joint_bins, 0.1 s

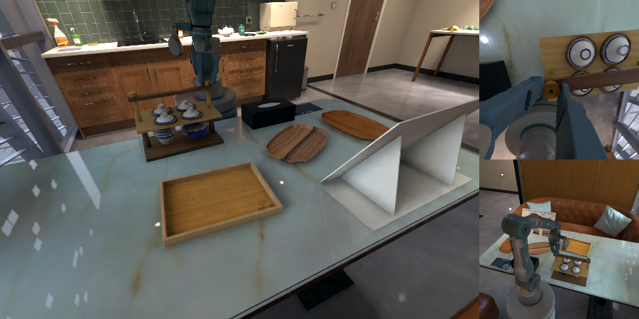R joints 34 -6 130 -7 58 -168, 285 -206 969, -7 -8 -99, -67 -73 11, 27. Torso joints 56. Base. Camera 988 -703 1187, -60 57 -56, 71 71 -3

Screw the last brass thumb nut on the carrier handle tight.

128 128 128 128 129 131 0 128 128 128 128
